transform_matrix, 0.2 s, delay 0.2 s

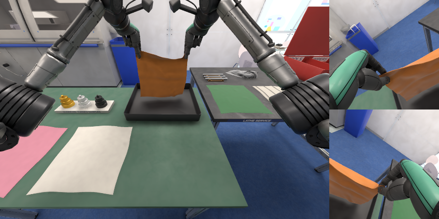R 729 -99 256, 17 10 -98, 99 -1 17, 0, tips 15 38 125, 18 48 125, 7 45 63, -10 43 56, -22 42 51. L 729 114 257, 17 -10 -98, -98 0 -17, 0, tips 15 -40 125, 17 -51 125, 7 -45 63, -10 -43 56, -22 -42 51. Base. Head 0 28. Camera 191 0 395, 75 0 -66, 0 -100 0
right matrix: -0.005 0.986 0.167 0.729 0.995 -0.012 0.098 -0.099 0.098 0.167 -0.981 0.256; gripper: 0.000; thumb: 0.015 0.038 0.125; index: 0.018 0.048 0.125; middle: 0.007 0.045 0.063; ring: -0.010 0.043 0.056; little: -0.022 0.042 0.051
left matrix: -0.022 -0.985 0.172 0.729 -0.995 0.004 -0.104 0.114 0.101 -0.174 -0.980 0.257; gripper: 0.000; thumb: 0.015 -0.040 0.125; index: 0.017 -0.051 0.125; middle: 0.007 -0.045 0.063; ring: -0.010 -0.043 0.056; little: -0.022 -0.042 0.051
base: 0.000 0.000 0.000
head: -0.001 0.490

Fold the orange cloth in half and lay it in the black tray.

right matrix: -0.004 0.986 0.166 0.715 0.995 -0.012 0.098 -0.098 0.098 0.166 -0.981 0.245; thumb: 0.017 0.058 0.117; index: 0.020 0.030 0.116; middle: 0.007 0.044 0.063; little: -0.021 0.042 0.051
left matrix: -0.021 -0.985 0.172 0.717 -0.995 0.003 -0.103 0.114 0.101 -0.173 -0.980 0.244; thumb: 0.017 -0.059 0.117; index: 0.021 -0.031 0.116; ring: -0.010 -0.042 0.056; little: -0.021 -0.041 0.051
